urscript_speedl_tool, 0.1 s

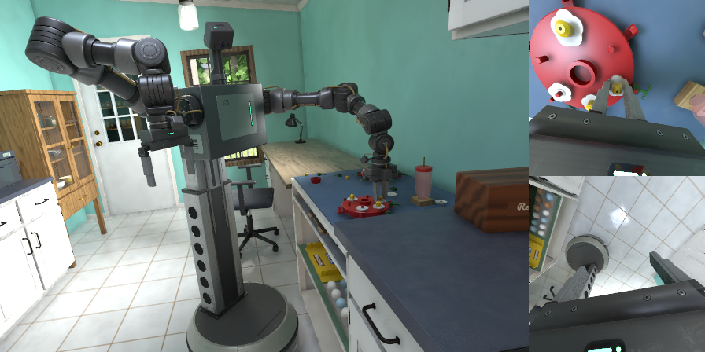R -251 171 749, 0 100 0, -61 0 -79, 110. L 407 412 1106, 0 100 0, 97 0 23, 25. Base. Camera 481, -2 25 97, 100 10 0

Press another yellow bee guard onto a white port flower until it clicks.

speedl(in_tool([0.000, 0.000, 0.000, 0.00, 0.00, 0.00]), a=5) # right
rq_move(0) # right
speedl(in_tool([0.000, 0.000, 0.000, 0.00, 0.00, 0.00]), a=5) # left
rq_move(190) # left
set_base([0.000, 0.000, 0.00])
